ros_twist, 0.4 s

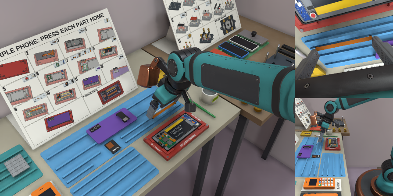R 517 -301 35, 32 -13 -94, 37 93 0, 107. Camera 265 336 702, 32 -66 -68, -90 -44 0

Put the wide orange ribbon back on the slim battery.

twist: {linear: {x: -0.131, y: 0.071, z: -0.007}, angular: {x: 0.00, y: 0.00, z: 0.00}}
gripper: {position: 0.106}
